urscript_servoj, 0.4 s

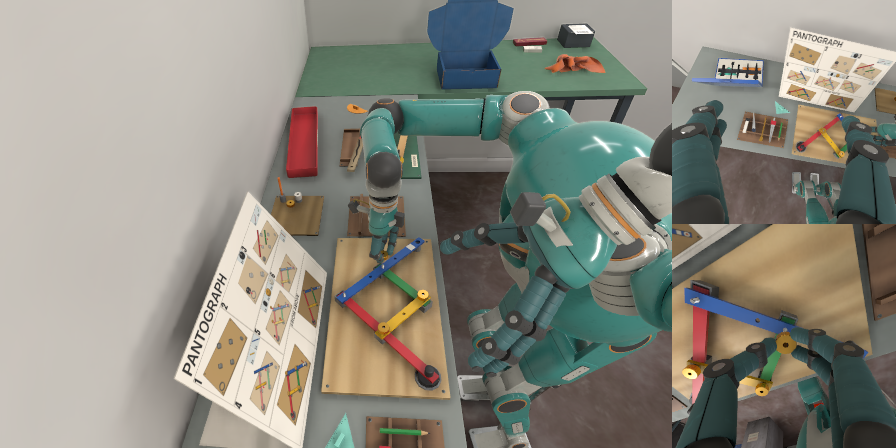R joints 103 41 -62 108 90 -99 -153, 427 -17 88, 0 2 -100, -46 -89 -1, 14, tips 0 -16 145, 12 15 146, -12 15 146. L joints 89 132 -19 116 -59 82 -55, 378 376 435, 68 -2 -73, 3 -100 6, 126, tips 0 75 145, 12 -74 147, -12 -74 147. Torso joints 407. Base. Camera 505 652 809, 3 -73 -68, -100 2 -6
servoj([1.8017, 0.7187, -1.0864, 1.8914, 1.5621, -1.7207, -2.6779]) # right
rq_move(226) # right
set_thumb([0.000, -0.016, 0.145]) # right
set_index([0.012, 0.015, 0.146]) # right
set_middle([-0.012, 0.015, 0.146]) # right
servoj([1.5596, 2.3050, -0.3279, 2.0209, -1.0373, 1.4372, -0.9682]) # left
rq_move(0) # left
set_thumb([0.000, 0.075, 0.145]) # left
set_index([0.012, -0.074, 0.147]) # left
set_middle([-0.012, -0.074, 0.147]) # left
set_torso([0.407])
set_base([0.000, 0.000, 0.0000])

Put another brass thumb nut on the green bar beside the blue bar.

servoj([1.7614, 0.7169, -1.1085, 1.9013, 1.5109, -1.6854, -2.6840]) # right
rq_move(254) # right
set_thumb([0.000, -0.006, 0.142]) # right
set_index([0.012, 0.007, 0.143]) # right
set_middle([-0.012, 0.008, 0.144]) # right
set_base([0.000, 0.000, 0.0002])
